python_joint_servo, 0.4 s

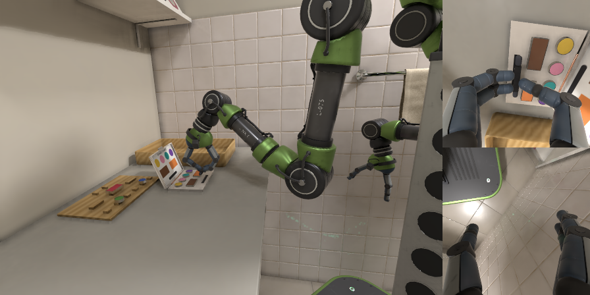R joints 4 -47 136 -1 -110 -4, 175 -227 693, 31 0 -95, 95 0 31, 126, tips 0 -75 146, 12 74 147, -12 74 147. L joints 19 0 128 -17 -94 -158, 437 376 839, -3 -2 -100, 68 73 -3, 6, tips 0 12 129, 12 -11 130, -12 -11 130. Torso joints 515. Base. Camera -248 741 1130, 81 -52 -26, -56 -83 -5
right.servo_j([0.070, -0.824, 2.367, -0.024, -1.923, -0.070])
right.gripper.move(0.126)
right.move_thumb(0.000, -0.075, 0.146)
right.move_index(0.012, 0.074, 0.147)
right.move_middle(-0.012, 0.074, 0.147)
left.servo_j([0.331, 0.006, 2.232, -0.302, -1.633, -2.763])
left.gripper.move(0.006)
left.move_thumb(0.000, 0.012, 0.129)
left.move_index(0.012, -0.011, 0.130)
left.move_middle(-0.012, -0.011, 0.130)
torso.move(0.515)
base.move(0.000, 0.000, 0.000)

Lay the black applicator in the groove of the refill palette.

right.servo_j([0.072, -0.823, 2.367, -0.024, -1.923, -0.073])
left.servo_j([0.313, -0.029, 2.193, -0.288, -1.561, -2.744])
left.gripper.move(0.005)
left.move_thumb(0.000, 0.012, 0.128)
left.move_middle(-0.012, -0.010, 0.130)
base.move(0.000, 0.000, -0.001)
